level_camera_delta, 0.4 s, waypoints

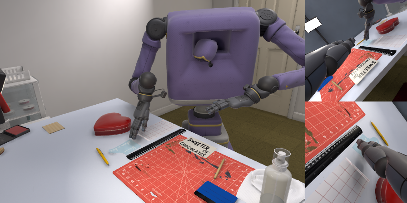R -44 438 836, 24 94 24, -66 34 -67, 26, tips 52 88 63, 26 129 84, 7 129 84. L 271 386 782, -38 92 7, 88 34 32, 26, tips 51 -88 63, 26 -130 85, 7 -130 85. Camera 1231, -2 36 93, 100 5 0

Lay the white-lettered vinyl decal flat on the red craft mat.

R499529501500499500499t499500500i500500501m500500501 L500500500500500500499t500500500i500500500m500500501
